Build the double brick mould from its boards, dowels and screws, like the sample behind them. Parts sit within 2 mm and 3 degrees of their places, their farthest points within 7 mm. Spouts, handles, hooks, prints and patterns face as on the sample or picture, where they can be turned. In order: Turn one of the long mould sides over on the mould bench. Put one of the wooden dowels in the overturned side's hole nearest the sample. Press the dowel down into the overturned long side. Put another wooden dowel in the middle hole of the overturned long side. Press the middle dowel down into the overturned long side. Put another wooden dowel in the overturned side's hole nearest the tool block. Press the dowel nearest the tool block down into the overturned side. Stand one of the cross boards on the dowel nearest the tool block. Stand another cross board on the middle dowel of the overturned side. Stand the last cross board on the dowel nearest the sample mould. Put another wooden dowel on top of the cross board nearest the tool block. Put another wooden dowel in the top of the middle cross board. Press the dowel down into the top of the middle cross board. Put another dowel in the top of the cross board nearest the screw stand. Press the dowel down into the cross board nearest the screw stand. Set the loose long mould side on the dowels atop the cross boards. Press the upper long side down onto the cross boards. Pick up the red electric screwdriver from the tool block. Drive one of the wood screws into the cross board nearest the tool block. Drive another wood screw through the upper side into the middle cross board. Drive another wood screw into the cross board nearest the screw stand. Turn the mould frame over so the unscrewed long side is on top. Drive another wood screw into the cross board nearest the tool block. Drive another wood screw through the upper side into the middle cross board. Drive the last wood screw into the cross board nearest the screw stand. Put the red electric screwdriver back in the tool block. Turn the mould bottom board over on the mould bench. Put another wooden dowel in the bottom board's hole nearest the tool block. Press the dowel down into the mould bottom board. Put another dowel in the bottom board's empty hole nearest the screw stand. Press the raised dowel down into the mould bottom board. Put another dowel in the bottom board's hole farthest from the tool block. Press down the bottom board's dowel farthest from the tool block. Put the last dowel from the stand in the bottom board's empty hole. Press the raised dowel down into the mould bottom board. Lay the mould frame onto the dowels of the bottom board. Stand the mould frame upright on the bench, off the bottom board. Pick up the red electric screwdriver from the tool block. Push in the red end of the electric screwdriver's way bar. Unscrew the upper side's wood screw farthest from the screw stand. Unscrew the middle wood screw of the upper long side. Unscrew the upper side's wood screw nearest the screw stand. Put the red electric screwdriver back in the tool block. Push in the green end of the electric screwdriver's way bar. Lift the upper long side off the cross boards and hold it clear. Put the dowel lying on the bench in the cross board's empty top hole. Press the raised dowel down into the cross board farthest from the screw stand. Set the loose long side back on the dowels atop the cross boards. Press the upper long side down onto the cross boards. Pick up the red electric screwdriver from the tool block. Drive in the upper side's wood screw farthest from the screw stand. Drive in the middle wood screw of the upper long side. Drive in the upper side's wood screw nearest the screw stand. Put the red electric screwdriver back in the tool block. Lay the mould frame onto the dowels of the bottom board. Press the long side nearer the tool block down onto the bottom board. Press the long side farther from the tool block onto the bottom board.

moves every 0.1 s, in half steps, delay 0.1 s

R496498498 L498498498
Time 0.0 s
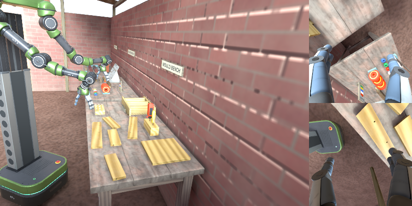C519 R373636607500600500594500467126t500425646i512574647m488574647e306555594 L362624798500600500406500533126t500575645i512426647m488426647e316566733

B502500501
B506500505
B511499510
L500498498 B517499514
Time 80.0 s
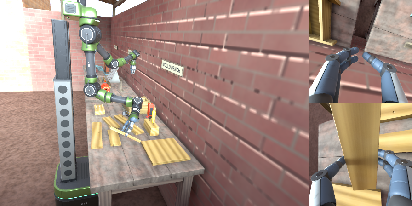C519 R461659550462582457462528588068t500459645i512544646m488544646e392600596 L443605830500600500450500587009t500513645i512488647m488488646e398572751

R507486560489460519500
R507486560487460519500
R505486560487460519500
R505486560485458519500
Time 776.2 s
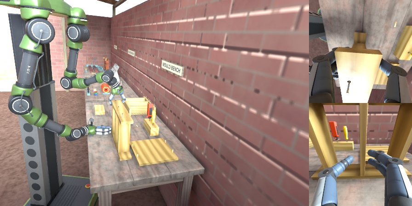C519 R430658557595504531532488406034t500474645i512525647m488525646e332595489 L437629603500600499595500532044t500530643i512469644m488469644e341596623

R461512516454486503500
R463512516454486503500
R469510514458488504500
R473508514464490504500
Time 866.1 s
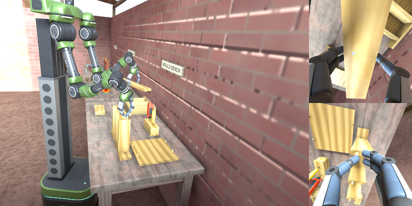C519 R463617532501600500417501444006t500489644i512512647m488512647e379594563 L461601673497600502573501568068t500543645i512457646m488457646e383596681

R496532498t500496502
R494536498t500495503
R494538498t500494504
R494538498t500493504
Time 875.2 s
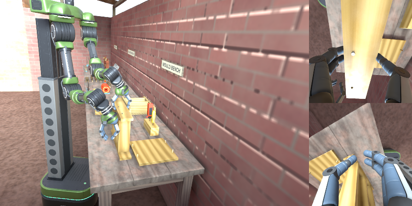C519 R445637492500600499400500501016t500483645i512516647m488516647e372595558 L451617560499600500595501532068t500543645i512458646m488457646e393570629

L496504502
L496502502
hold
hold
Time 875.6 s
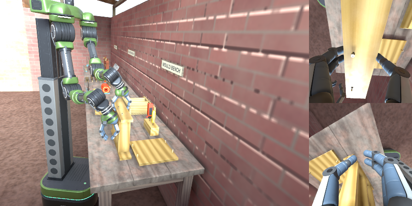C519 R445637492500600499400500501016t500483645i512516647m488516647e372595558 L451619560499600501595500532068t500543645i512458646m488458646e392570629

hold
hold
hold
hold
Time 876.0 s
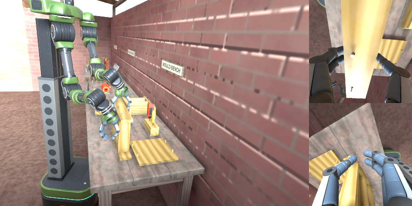C519 R445637492500600499400500501016t500483645i512516647m488516647e372595558 L451619560499600501595500532068t500543645i512458646m488458646e392570629

L498496504500498498500
L498498502
L498500502
L498500502
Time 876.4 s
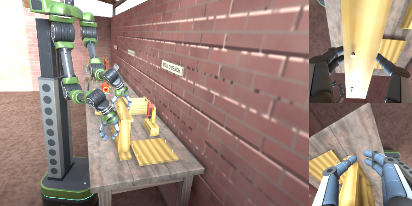C519 R445637492500600499400500501016t500483645i512516647m488516647e372595558 L451619560500600501594500533068t500543645i512458646m488457646e392570629

L498500502
L498502502
L498502502
L498500502
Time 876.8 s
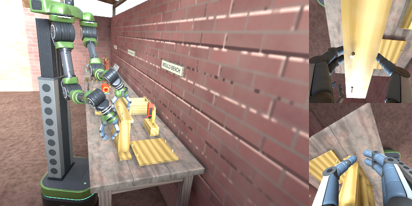C519 R445637492500600499400500501016t500483645i512516647m488516647e372595558 L451620560500600501594500533068t500543645i512458646m488457646e392570629

L498500502
hold
hold
hold
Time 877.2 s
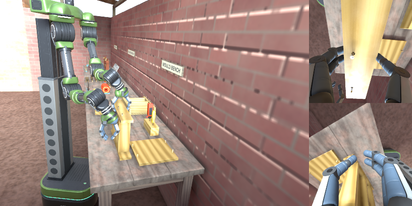C519 R445637493500600499400500501016t500483645i512516647m488516647e372595558 L451620560500600501594500533068t500543645i512458646m488458646e392570629

L498504502
L498508502
L498514502
L498518502
L498516502500500500500
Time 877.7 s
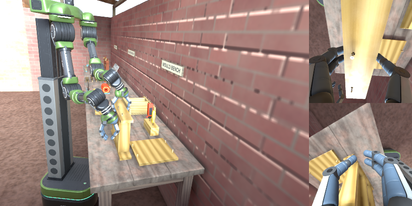C519 R445637493500600499400500501016t500483645i512516647m488516647e372595558 L451620560501600500594499533068t500543645i512458646m488458646e392570629

hold
hold
L498508502
L498500502
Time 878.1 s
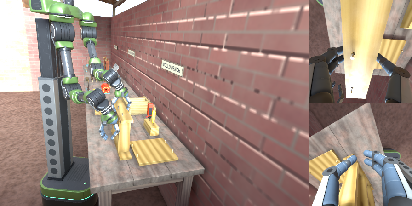C519 R445637493500600499400500501016t500483645i512516647m488516647e372595557 L451620560501600500594499533068t500543645i512458646m488458646e392570629

L498496502
L498492502
hold
Lt500463491i500531492m500531495
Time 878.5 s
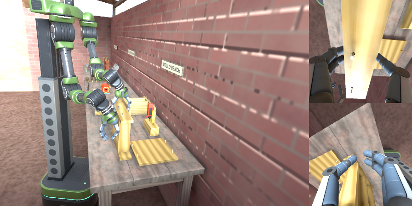C519 R445637492500600499400500501016t500483645i512516647m488516647e372595557 L451620560500600501594499533068t500543645i512458646m488458646e392570629

hold
hold
L498492502
L498490502
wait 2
L498490502
hold
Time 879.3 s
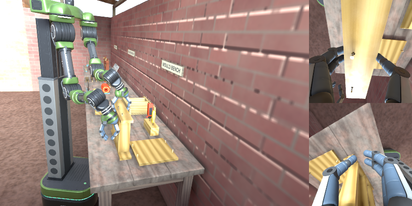C519 R445637492500600499400500501016t500483645i512516647m488516647e372595558 L451620560500600500594500533068t500543645i512458646m488458646e392571630

hold
L498496502t500481497i500516497m500516498
L498498502t500500499i500501500m500501500
L498498502t500502500i500499500m500499500
Lt500503500i500498500m500498500
L498500502500500500500t500503500i500497500m500497500
Lt500507500i500492500m500492500
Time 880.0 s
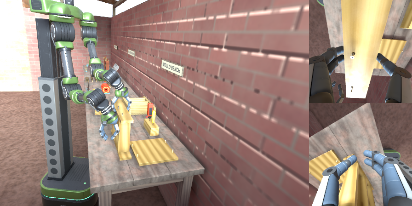C519 R445637493500600499400500501016t500483645i512516647m488516647e372595558 L451620560501600500594499533074t500546645i512455646m488455646e392570630

Lt500510500i500489500m500489500
Li500492500m500492500
hold
hold
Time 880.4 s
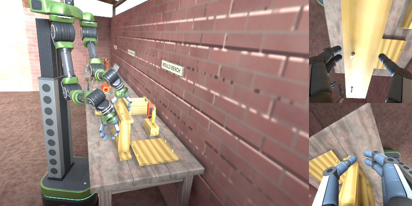C519 R445637492500600499400500501016t500483645i512516647m488516647e372595558 L451620560500600500594499533091t500555645i512446646m488446647e392570630

hold
L498474502
L498446502
L498412502
L498400504
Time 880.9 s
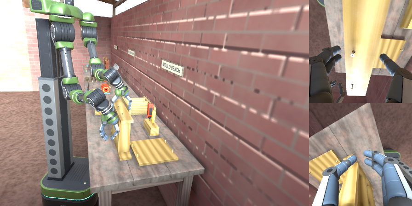C519 R445637492500600499400500501016t500483645i512516647m488516647e372595558 L451617560501600500594499533094t500556645i512446646m488445647e392570629

L496422504
hold
hold
hold
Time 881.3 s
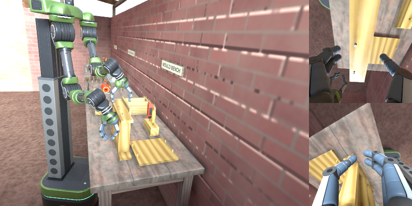C519 R445637492500600499400500501016t500483645i512516647m488516647e372595558 L451603560501600500594499533094t500556645i512445646m488445647e393568628

hold
R498454502 L490500533500506500500t500495500i500506500m500504500
R498412502 L482500561498510500500t500487500i500514500m500512500
R507382510500494498500 L473502584498514500500t500487500m500512500
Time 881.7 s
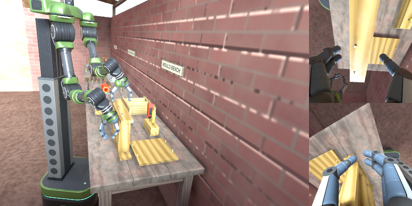C519 R445631492500600499400500501016t500483645i512516647m488516647e372595557 L450603564500600500595500530085t500552645i512450646m488449647e392572631

R515384521500488500500 L471502590500516500500t500487500i500513500m500512500
R532404540500476500500 L471502590500516500500t500488500i500512501m500512500
R545424553500466500500 L473502588500516500500t500488500i500512500m500512500
R554444565502458500500 L473502588500516500500t500488500i500512500m500512500
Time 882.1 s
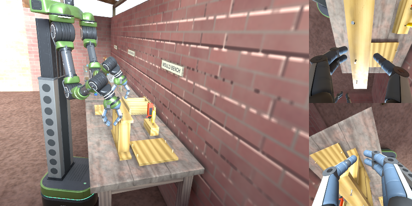C519 R449615497500600499400500492016t500483645i512516647m488516647e376593554 L446604577501600499597500522059t500538645i512464646m488462647e388581640

R554452573502456500500 L473502588502516500500t500488500i500512500m500512500
R551460577500456500500 L471504586502516500500t500488500i500511500m500512500
R547468583500456500500 L473504584502514500500t500488500i500511500m500512500
R545478586500456500500 L476510574500512500500t500497500i500502500m500502500
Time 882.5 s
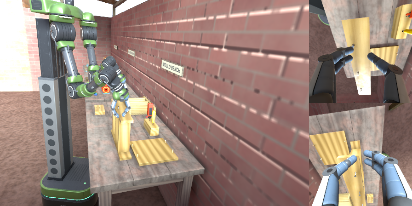C519 R460607510500600499407500463016t500483645i512516647m488516647e384591554 L441605594501600500599499512028t500522645i512478646m488477647e381591655

R541490584502460500500 L480518561500510500500t500487495i500511497m500511497
R528518564502470500500 L486532539t500498500i500501500m500503500
R514540539502482500500 L493538518t500487495i500510497m500511497
R503538516 L496530506t500503502i500500501m500500501
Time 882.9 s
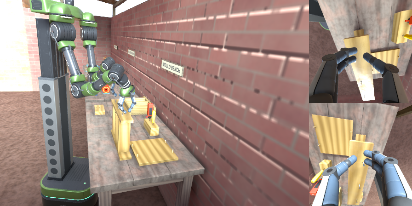C519 R465607522500600500416500446016t500483645i512516647m488516647e387590556 L439608602501600499600499507015t500515644i512484645m488483646e378594662

R500520506 Lt500494499i500505499m500505499
L498504502500502500500t500486494i500512496m500512496
L498500502t500499500i500501500m500502500
Lt500508503i500495502m500495502
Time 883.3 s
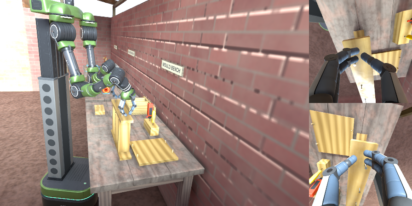C519 R466611523500600500417500445016t500483645i512516647m488516647e386591557 L439611602501600500600499507000t500505641i512492643m488492644e377594664

hold
Lm500494502
Lt500504501i500497501m500497501
hold
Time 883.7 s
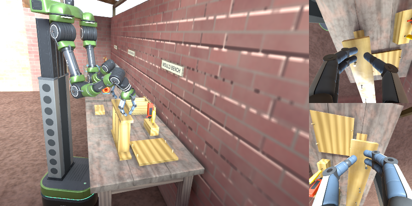C519 R466611523500600500417500445016t500483645i512516647m488516647e386591557 L439611602501600500600499506016t500517645i512484646m488484647e377594664

hold
Li500499500m500499500
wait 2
R498508502 L498506502
R498516502500498500500 L498514504500498502500
R498522502 L498522504
R498522502 L498522504
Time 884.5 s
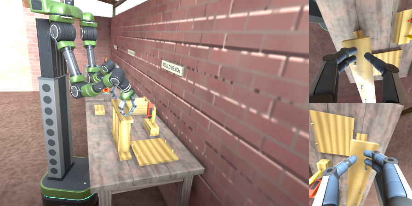C519 R466613523500600500417500445016t500483645i512516647m488516647e385591557 L439612602500600500600500507018t500518645i512483646m488483647e376595664

R498522504 L498522502
R498522504 L496522502
R498522504 L496522502
R498528502 L496528502
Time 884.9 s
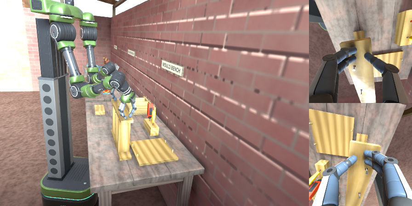C519 R466616523500600500417500444016t500483645i512516647m488516647e384592558 L439616602500600500600500507018t500518645i512483646m488483647e376595665

R498534502 L498532502
R498538502 L498536502
R498542502500500502500t500502500i500498500m500498500 L500540502t500497500i500501500m500502500
R498544502t500507498i500494499m500494499 L500542500t500492498i500505499m500506499
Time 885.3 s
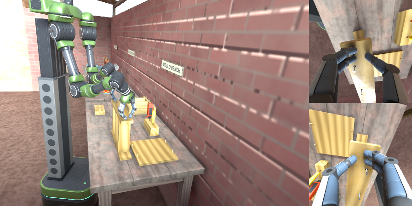C519 R466617523501600500417501444016t500483645i512516646m488516646e384591558 L439617602501600499600499507018t500519645i512484646m488484646e375595666

R498544502t500514495i500489497m500490497 Lt500485495i500510497m500511497
Rt500518492i500486495m500486495 L500540500t500481492i500514495m500514495
Rt500514495i500491497m500491497
Rt500507499i500499500m500499501 L502532502t500495499i500503500m500503500
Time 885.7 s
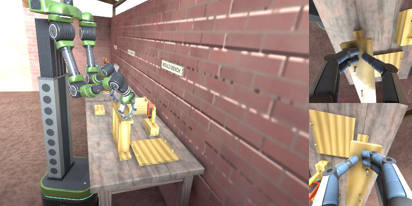C519 R467618523503600500417502444003t500488642i512507643m488508643e384592558 L438619602501600499600499507000t500508640i512492642m488492642e375595666

Rt500497504i500506504m500506504 Lt500503504i500496504m500496504
Rt500494504i500509504m500509504 Lt500506505i500494505m500494505
Rm500509504 Lt500508505i500493505m500493505
R494534496t500494504 Lt500511505i500491505m500491505
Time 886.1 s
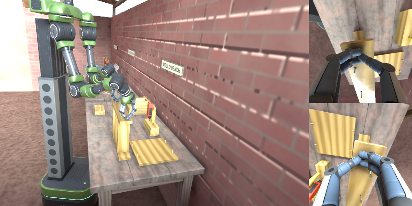C519 R467618524503600500417502444000t500493640i512504642m488504641e384592558 L439619602501600499600499507000t500503639i512495640m488495641e375595666

R494536496t500493504i500509504m500509504 L500532500t500512506i500490505m500490505
R496538498i500509504 L500534500
R498540498t500492505m500510505 L500536500t500512506m500489505
R498542498 L500538500t500513506i500489505
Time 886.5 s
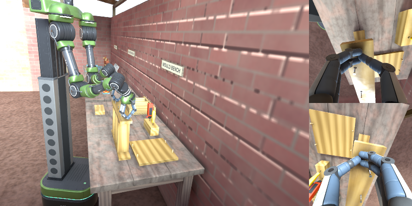C519 R467618524503600500417502444000t500493640i512505642m488505641e384592558 L439619602501600499600499507000t500504639i512495641m488495641e375595666

hold
Li500489506
L500538500
Li500488506
Lm500488506
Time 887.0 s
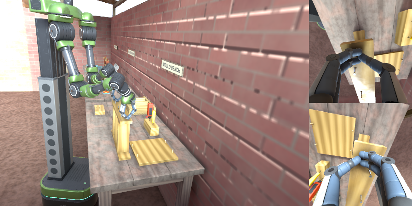C519 R467618524502600500417502444000t500493640i512505642m488505641e384592558 L438619602501600499600499507000t500504639i512495640m488495641e375595666

hold
hold
R498536496i500509505 L500530500t500514507
R498530498500500506500 L500524500504502504500
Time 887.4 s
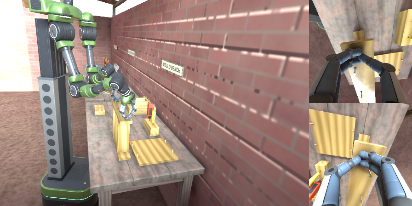C519 R467618524502600500417502444000t500493640i512505642m488505641e384592558 L438619602501600499600499507000t500504639i512495640m488495641e375595666

R498524498500502506500t500491505 L500516500
R498516498500502506500m500510505 L500510500t500513506
R498512498t500490505i500510505 L500504500
R498506498500500506500t500492505i500510504m500509504 L500500500502500502500
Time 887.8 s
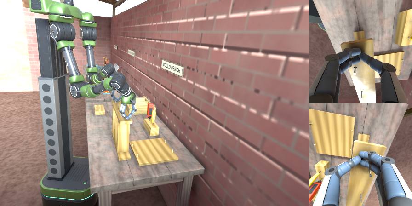C519 R467618523500600500417500445000t500492641i512506643m488507643e385592558 L438618602500600500600500506001t500509642i512490643m488491643e375595666

R498502498t500492504 L500496500502500502500
R498496500 L498492500502500502500
R498488500 L498482500
R498478502 L498474500
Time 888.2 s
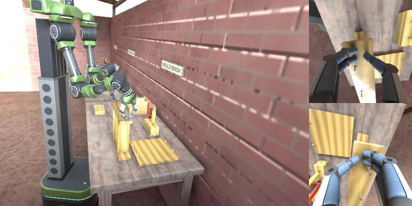C519 R467617523498600500417499445008t500488644i512513645m488513645e385591558 L439617602499600501600501506015t500516645i512484646m488485646e376595665

R496466502 L498464502t500501500
R496458504t500498501i500501501m500502501 L496460502
R498466502 L496468502
R498482502
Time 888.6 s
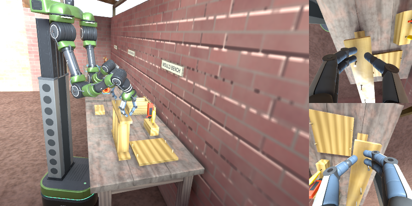C519 R467612523498600500417499445014t500484645i512515646m488515646e387591557 L439611601499600501600501507017t500517645i512484646m488484646e377594663

hold
hold
R498484502 L500478504t500506500i500494500m500494500
R494470502 L506458506t500514500i500485500m500486500
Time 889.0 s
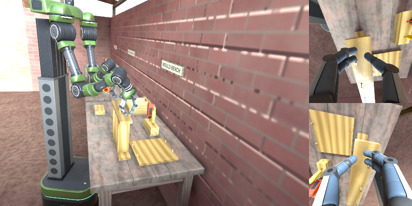C519 R467611523498600500417498444016t500483646i512516647m488516647e387590556 L439610601499600501600501506017t500518645i512484646m488484647e378594663

R484462497498504498500 L535460518498496500500t500522500i500478500m500478500
R467466492498508498500 L570478530498494498500t500523500i500477500m500477500
R447476483498514498500 L599498544500490498500
R429486478496518496500 L615510553500490498500t500508500
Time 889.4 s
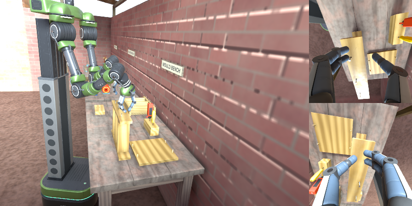C519 R463604521499600499415499448016t500483646i512516647m488516647e386590556 L449604605500600501600500510066t500542645i512460647m488460647e383592661

R414494473496520496500 L620518559498488498500
R408496471494522494500 L620522561498490498500
R406496469496522496500 L618526563498490498500
R406498469494524496500 L616530565498490498500
